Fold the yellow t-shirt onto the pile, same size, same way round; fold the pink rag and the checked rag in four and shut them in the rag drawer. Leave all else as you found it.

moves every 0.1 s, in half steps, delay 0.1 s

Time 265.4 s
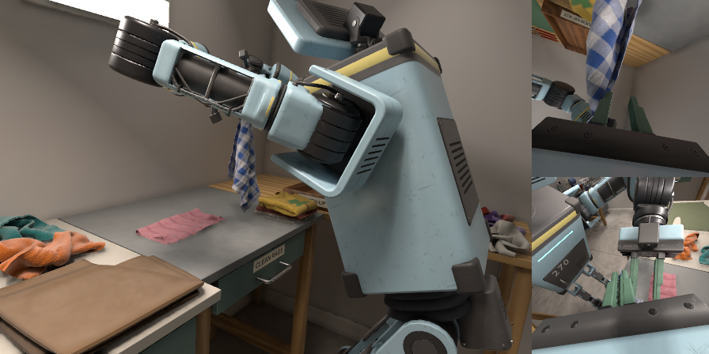C512 R484499517500553415400500500003e556499571 L477511526531543585406500534030e447486403

L503506497499496502500
L503514495499494502500
L506518493500492500500
L506524491500488500500
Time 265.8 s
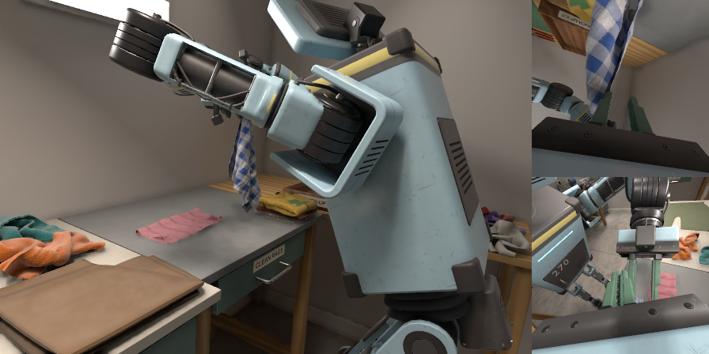C512 R484499517500553415400499500003e556499570 L477513525528544585405500531030e448483402

L508526492500488500500
L510528492500490500500
L508532492498490499500e585378539
L504530493498488499500e596384551
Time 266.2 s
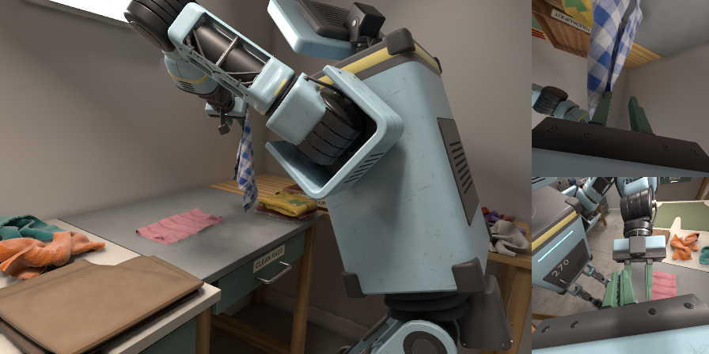C512 R484499517500553415400500500003e556499570 L479519523521543588403500523030e455469404

L502528494500488500500e574426547
L499530496499488502500e551460541
L497522497499490502500
L499518498500492500500
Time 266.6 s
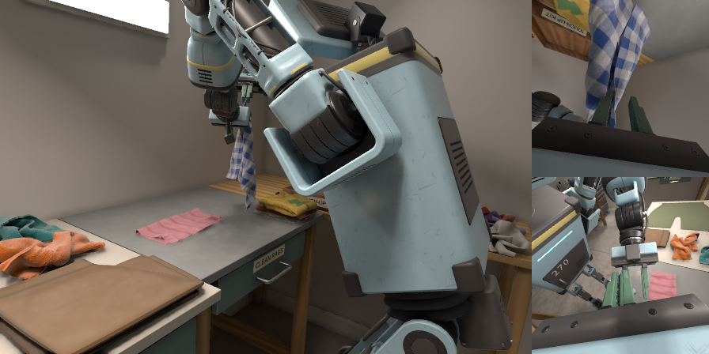C512 R484499517500553415400500500003e556499570 L479525522513544589401500515030e471451414

L501510498
hold
hold
hold
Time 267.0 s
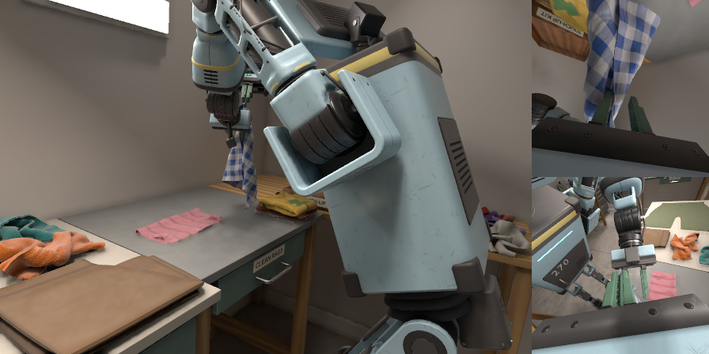C512 R484499517500553415400499500003e556499570 L479526522511544589401500512030e474450417

hold
hold
hold
hold
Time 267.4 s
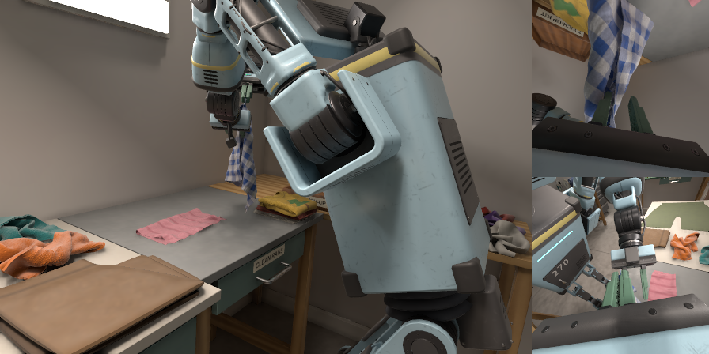C512 R484499517500553415400499500003e556499570 L479526522511544589401500512030e474450417

hold
hold
hold
hold
